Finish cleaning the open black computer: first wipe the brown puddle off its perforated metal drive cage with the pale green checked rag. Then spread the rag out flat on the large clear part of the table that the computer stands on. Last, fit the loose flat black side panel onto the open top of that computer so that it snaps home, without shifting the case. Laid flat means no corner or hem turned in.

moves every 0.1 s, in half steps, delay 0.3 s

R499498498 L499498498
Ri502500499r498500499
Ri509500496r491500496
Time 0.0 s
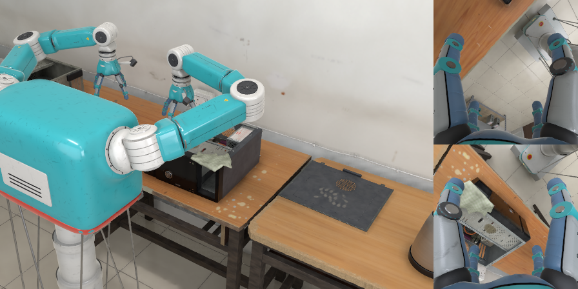C531 R476694610499600500415500553126t500427623i572500623m500572623r428500623e525649556 L410693656501600500584499446126t500573623i573500623m500427623r427500623e340657668

Ri512500494r488500494
Ri519500488r481500488
Ri515500490r485500490
Ri511500492r489500492
Ri506500495r494500495
hold
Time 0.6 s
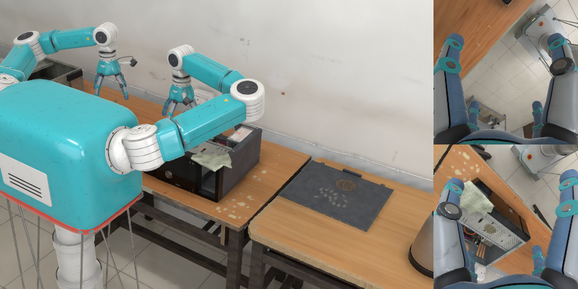C531 R476694610499600500415499553126t500427623i590500613m500572623r410500613e525649556 L410693656501600500584499446126t500573623i573500623m500427623r427500623e340657668

hold
Li502500499r498500499
Li508500496r492500496
Li514500492r486500492
Li519500488r481500488
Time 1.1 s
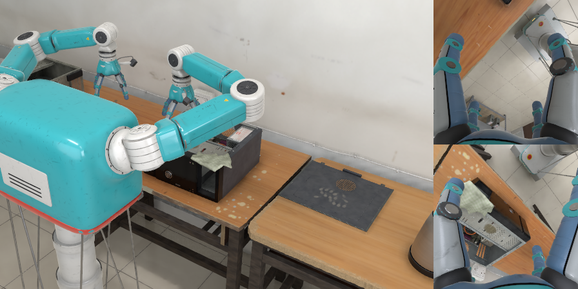C531 R476694610499600500415499553126t500427623i596500609m500572623r404500609e525649556 L410693656501600500584499446126t500573623i573500623m500427623r427500623e340657668

Li514500491r486500491
Li511500492r489500492
Li505500496r495500496
Li503500497r497500497
Rt500501500m500499500 Lt500499500m500501500
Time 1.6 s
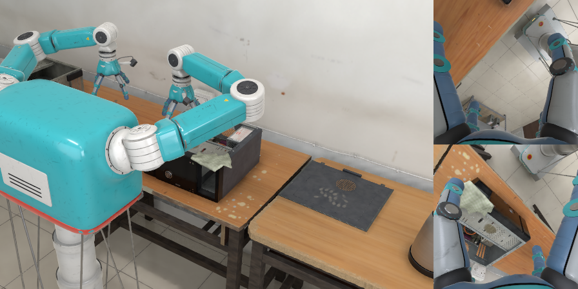C531 R476694610499600500415499553126t500427623i596500609m500572623r404500609e525649556 L410693656501600500584499446126t500573623i593500611m500427623r407500611e340657668

R502496501t500504501m500495502 L495494504494494500500t500497501m500505502e487494499
R508494508t500512504i497500503m500482505r503500503 L489488511485486498500t500487504i499500501m500519505r501500501e479486498
R517490518t500504500i501500500m500496500r499500500 L481482520472478495500t500495500i501500500m500504500r499500500e466490497
R525490524t500502499m500500498 L474478528461468492500m500501498e460500497
R530490527t500505498i501500499m500497497r499500499 L472476533454462492500t500495498m500503497
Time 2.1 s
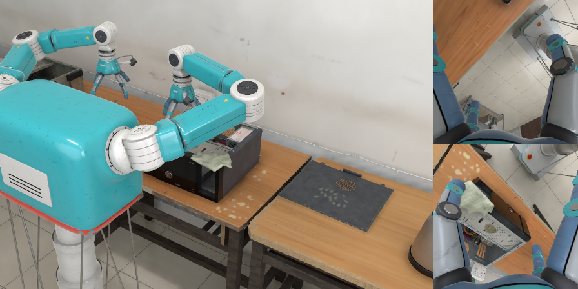C531 R477693611499600500415499553121t500432625i596500609m500567625r404500609e525649556 L409692657501600494587496450122t500568625i596500609m500433625r404500609e338656667

R533488528t500508499m500493498 L470474533452462492500t500492499m500507498
R531488529t500509499m500491499 L469474531453462494500t500491499m500509499
R530488527t500508499m500490499 L469476531455460494500t500492499m500510499
R530488527t500507500m500489500 L470476533454460492500t500493500m500512500
R530488527t500506500m500489500 L471476531454462492500t500494500m500511500
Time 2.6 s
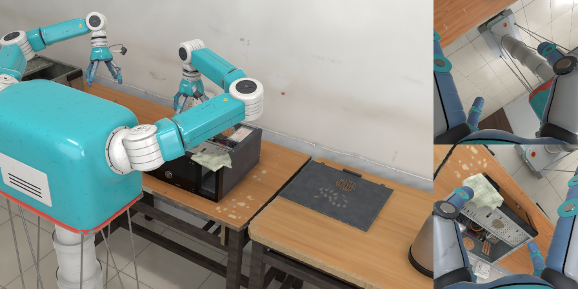C531 R485691619499600500415499553101t500442624i595500610m500557623r405500610e524649558 L402686665516588456597477488101t500557623i597500608m500443623r403500608e327658666

R531488529t500506500m500488500 L471476531452462492500t500494500m500512500
R531488529t500506500m500489500 L471476529453462494500t500494500m500506500
R530488527t500507500m500488500 L469476529455462494500t500493500m500511500
R530488527t500507500m500494500 L469476529454462492500t500493500m500511500
R530488527501500498500t500510500m500489500 L471478529454462492500t500489500m500512500
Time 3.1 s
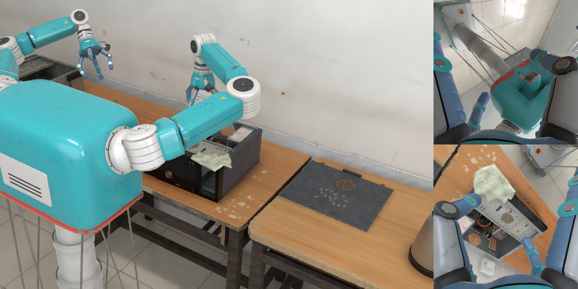C531 R494689627499600500415499553075t500453623i595500610m500541623r405500610e521649561 L395679674543560433590476536075t500547623i597500608m500459623r403500608e318663664

R528488527t500512500m500489500 L471478529454462492500t500488500m500512500
R525488524t500512500m500488500 L473480524459468495500t500488500m500511500
R519490517t500512500m500494500 L480484516470476496500t500488500m500505500
R513494509t500506499i501500499m500495498r499500499 L488488510482486497500t500494499m500504498
Rt500512495i499500500m500481492r501500500 L496494501493494498500t500488495i498500502m500519492r502500502
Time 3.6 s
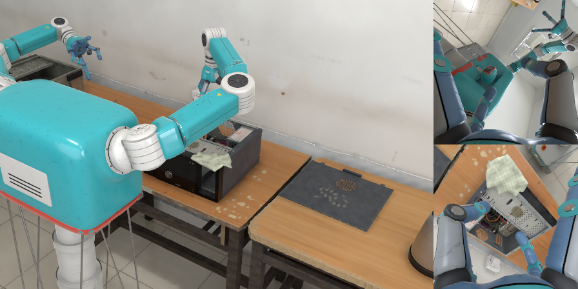C531 R502686635500600500415500553045t500468623i595500610m500526623r405500610e518648565 L388673682570527434570495571044t500532623i597500608m500474623r403500608e307667660

Rt500504500i501500499m500498500r499500499 L499498498t500496500i499500500m500501500r501500500
Rt500507498i501500499m500492497r499500499 Lt500493498i499500501m500509497r501500501
R499496498500502500500t500514494i499500500m500483490r501500500 Lt500485494i497500502m500517490r503500502
Rt500500501i503500497m500501500r497500497 Lt500502502i503500497m500494503r497500497
Rt500494504i503500497m500511505r497500497 Li503500497r497500497
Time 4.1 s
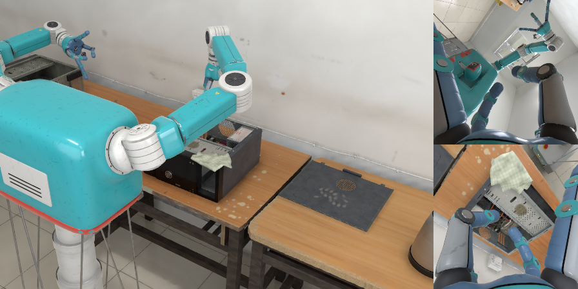C531 R504686636500600500415500553023t500480622i593500611m500516621r407500611e517648566 L386672684575520437565500576023t500520622i594500610m500484621r406500610e304667658

Rt500491505i505500496r495500496 L499496496m500485507
L498494494i501500499r499500499
Ri502500498r498500498 Lt500501500
Ri502500498r498500498
Ri502500498r498500498
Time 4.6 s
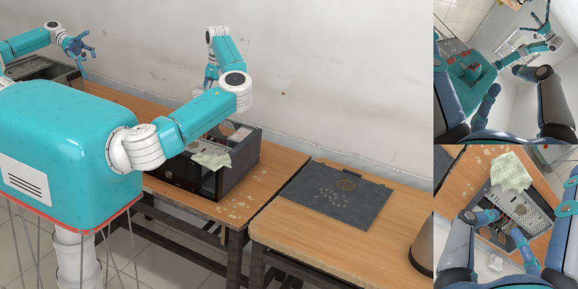C531 R504686636500600500416500554028t500479623i594500611m500520623r406500611e517648566 L386672683575521437565500576029t500521623i596500608m500479623r404500608e304667658

R499498498 L499498498
R498504499e501510502 L499504498e502510501
R498516499i503500497r497500497e501530504 L499516498e502524501
R499528498i503500497r497500497e502550506 L500528500e502538501
R499536498e502560506 L500536500e502550501
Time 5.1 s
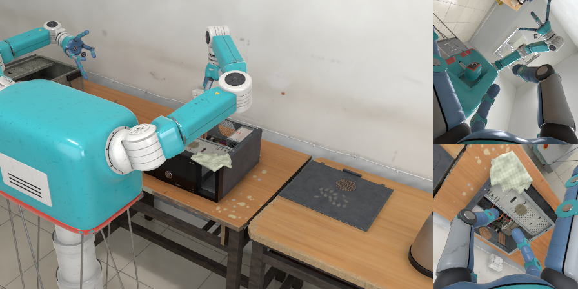C531 R504686636500600500416500554029t500479623i594500610m500521623r406500610e517649566 L386672683575521437565499576030t500522623i596500608m500479623r404500608e304668658

R499544498i502500498r498500498e502564506 L499544498e501556502
R499552498e502568506 L497552497e500558500
R498550499e502564506 L498550499500500500500e501556502
R498542501e502556506 L499542498e501550502
R499538498i502500498r498500498e501552504 L499538498e501546502
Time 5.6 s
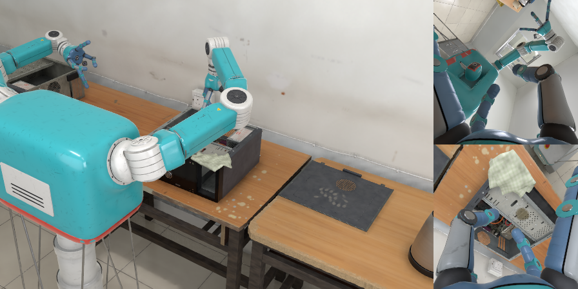C531 R504698636500600500416500554029t500479623i594500611m500521623r406500611e517665568 L386684683575521437565500576030t500522623i596500608m500479623r404500608e304682659

R499538498e501552504 L499538498e501548502
R499542498e502556506 L499542498e501550502
R499538498i502500498r498500498e501552504 L499538498e501546502
R499532498e501544504 L499534498e501542502
R499530498e501542504 L499530498e501538502
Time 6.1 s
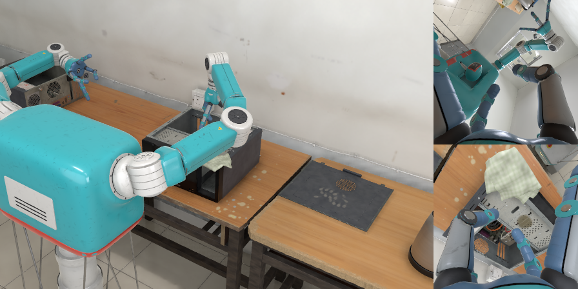C531 R504711637500600500416500554029t500479623i593500612m500521623r407500612e518681569 L386697684575521437565500576030t500522623i596500608m500479623r404500608e304695659

R499532498i502500498r498500498e501542504 L499530498e501538502
R498530499r496500496e501538504 L499528498e498536501
R498530499i502500498e501540504 L499530498e499536502
R499534498i502500498e502548506 L498534499e499542502
R499538498e504552505 L499538498e501546502
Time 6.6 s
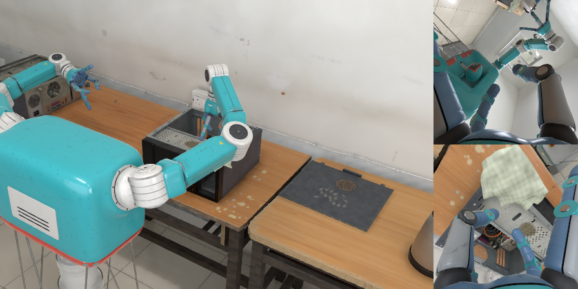C531 R504721637500600500416500554029t500479623i591500613m500521623r408500613e519692570 L387706684575521437565500576030t500522623i596500608m500479623r404500608e304706659

R499534498i503500497e502548506 L499534498e501542502
R498524499e502538506 L499526496e501536502
R497518497e502532506 L497520497e499534502
R499508496e501522504 L498510499e501526504
R499500498 Le501514502
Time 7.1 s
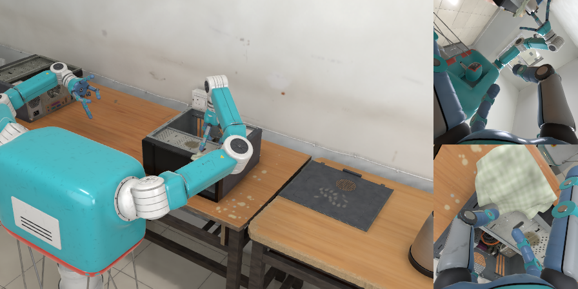C531 R504730636500600500416500554029t500479623i590500614m500521623r408500612e519705571 L386716683575521437565500576030t500522623i596500608m500479623r404500608e304717660

hold
hold
L499498498
hold
R499504498
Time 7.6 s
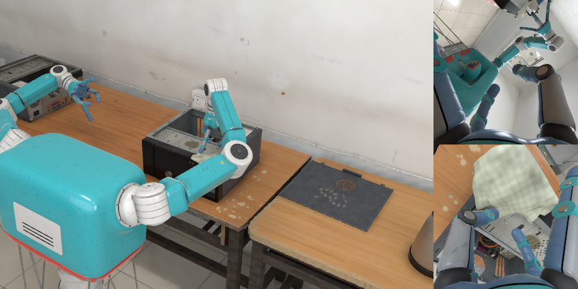C531 R504731636500600500416500554029t500479623i590500614m500521623r408500612e519708572 L386717683575521437565500576030t500522623i596500608m500479623r404500608e304721660

R499512498e506500492
R502522499e508498492
R502532499500498500500e509502489
R502536499e509504489
R502530499e507500494
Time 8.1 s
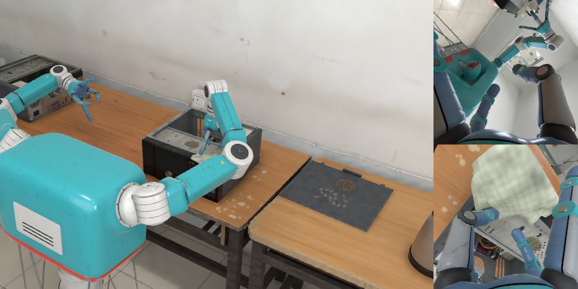C531 R504735636500600500416500554029t500479623i590500614m500521623r408500612e520708571 L386718683575521437565500576030t500522623i596500608m500479623r404500608e304721660

R502518499
hold
hold
hold
hold
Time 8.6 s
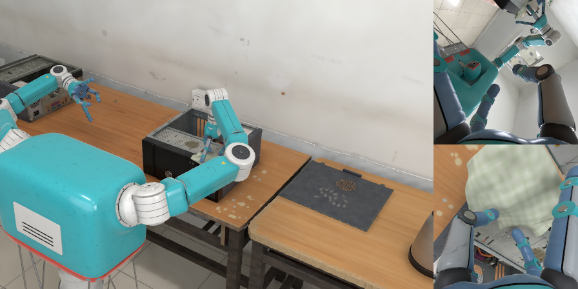C531 R505742637500600500415500553029t500479623i590500614m500521623r408500612e522709569 L386718683575521437565500576030t500522623i596500608m500479623r404500608e304721660

hold
R499496496
R499494496
hold
hold
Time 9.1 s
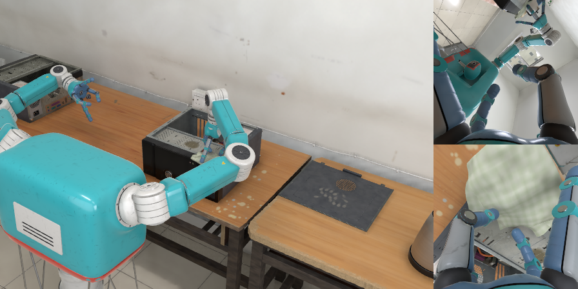C531 R505742637500600500415500553029t500479623i590500614m500521623r408500612e522708569 L386718683575521437565500576030t500522623i596500608m500479623r404500608e304721660

hold
R498498499
R498500499e501494498
R499504498e502488499
R499506498e502490499
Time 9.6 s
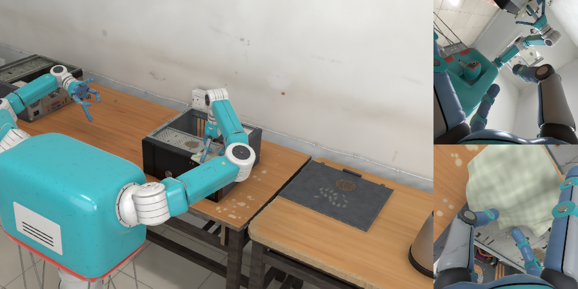C531 R505741636500600500415500553029t500479623i590500614m500521623r408500612e522708569 L386718683575521437565500576030t500522623i596500608m500479623r404500608e304721660

R499508498e502496499
R499506498e502496499
R499508498e503494495
R499508498e503492495
R499508498
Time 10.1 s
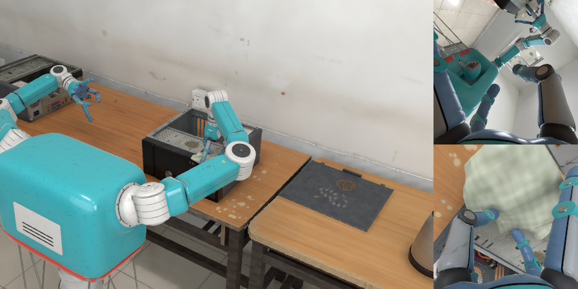C531 R505744636500600500415500553029t500479623i590500614m500521623r408500612e523706568 L386718683575521437565500576030t500522623i596500608m500479623r404500608e304721660

R499508498
R500508500
R499496498
Rt500498500
Rt500498500
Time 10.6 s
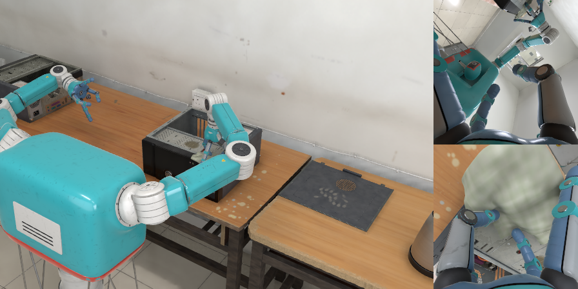C531 R505746636500600500415500553028t500480623i590500614m500521623r408500612e523706567 L386718683575521437565500576030t500522623i596500608m500479623r404500608e304721660

hold
hold
hold
Rt500498501
R499500498
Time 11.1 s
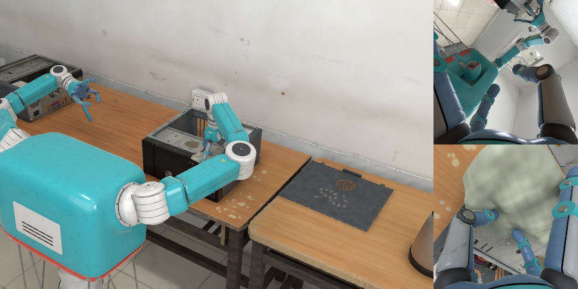C531 R505745636500600500415500553029t500479623i590500614m500521623r408500612e523706567 L386718683575521437565500576030t500522623i596500608m500479623r404500608e304721660

hold
R500502500
hold
hold
R499500498
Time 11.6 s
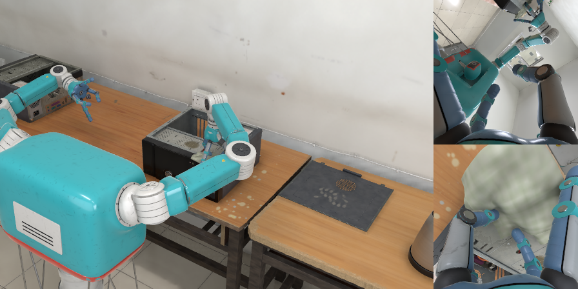C531 R505746637500600500415500553029t500479623i590500614m500521623r408500612e523706567 L386718683575521437565500576030t500522623i596500608m500479623r404500608e304721660

Rt500498502
hold
Rm500501500
Rt500497501
Rt500501500i506500494m500499500
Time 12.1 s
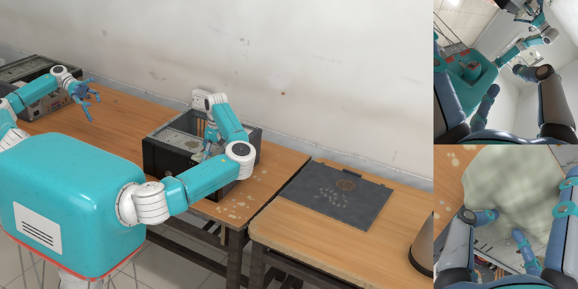C531 R505745637500600500415500553029t500479623i590500614m500521623r408500612e523706567 L386718683575521437565500576030t500522623i596500608m500479623r404500608e304721660

Rt500506500m500495500
hold
Rt500505500m500495500
Rt500505500m500495500
R499500498500500500500t500505500m500495500
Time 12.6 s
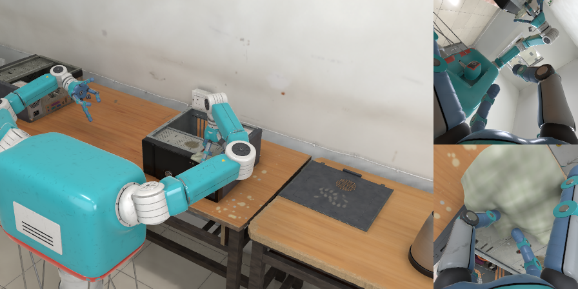C531 R505745636500600500415500553021t500484623i592500612m500519623r408500612e523706567 L386718683575521437565500576030t500522623i596500608m500479623r404500608e304721660

Rt500504500m500495500
Rt500504500m500495500
Rt500504500m500495500
R498502499t500504501m500495500
Rt500504501m500495500
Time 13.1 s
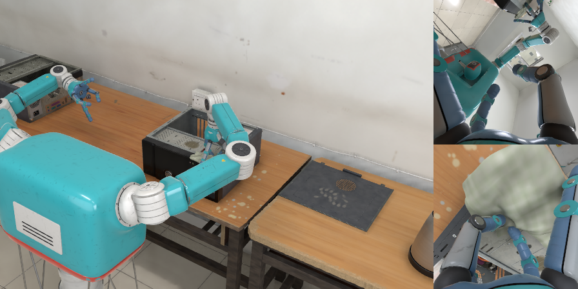C531 R505746636500600500415500553007t500491623i592500612m500512623r408500612e523706567 L386718683575521437565500576030t500522623i596500608m500479623r404500608e304721660

Rt500504500m500495500
R500502500t500501500m500493500
R500502500t500502499m500493500
R499502498t500507497i503500497m500491495r497500497
Rt500513494i501500500m500486491r499500500
